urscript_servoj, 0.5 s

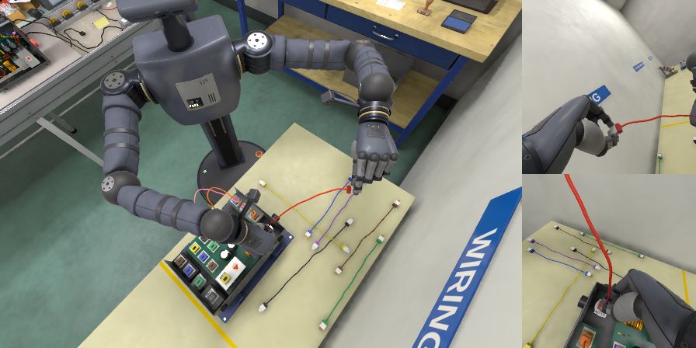R joints 84 11 -76 66 88 -71 31, 596 72 145, -41 20 -89, 82 51 -26, 0, tips 17 39 125, 20 50 126, 6 45 63, -10 43 56, -22 42 51. L joints 79 69 -54 102 86 -36 5, 623 280 372, 59 -33 -73, -64 36 -68, 5, tips 16 -32 124, 16 -58 125, 6 -45 63, -10 -43 56, -22 -42 51. Torso joints 649. Base. Camera 762 62 862, -44 6 -90, 30 95 -8
servoj([1.4705, 0.1887, -1.3262, 1.1474, 1.5376, -1.2353, 0.5405]) # right
rq_move(255) # right
set_thumb([0.017, 0.039, 0.125]) # right
set_index([0.020, 0.050, 0.126]) # right
set_middle([0.006, 0.045, 0.063]) # right
set_ring([-0.010, 0.043, 0.056]) # right
set_little([-0.022, 0.042, 0.051]) # right
servoj([1.3824, 1.2066, -0.9447, 1.7885, 1.5036, -0.6335, 0.0922]) # left
rq_move(243) # left
set_thumb([0.016, -0.032, 0.124]) # left
set_index([0.016, -0.058, 0.125]) # left
set_middle([0.006, -0.045, 0.063]) # left
set_ring([-0.010, -0.043, 0.056]) # left
set_little([-0.022, -0.042, 0.051]) # left
set_torso([0.649])
set_base([0.000, 0.000, 0.0000])

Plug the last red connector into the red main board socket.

servoj([1.4754, 0.1832, -1.3248, 1.1431, 1.5404, -1.2442, 0.5404]) # right
rq_move(254) # right
set_thumb([0.016, 0.053, 0.121]) # right
set_index([0.019, 0.041, 0.122]) # right
set_ring([-0.010, 0.042, 0.056]) # right
rq_move(255) # left
set_thumb([0.017, -0.043, 0.121]) # left
set_index([0.018, -0.047, 0.122]) # left
set_ring([-0.010, -0.042, 0.056]) # left
set_little([-0.021, -0.041, 0.051]) # left
set_base([0.000, 0.000, 0.0002])
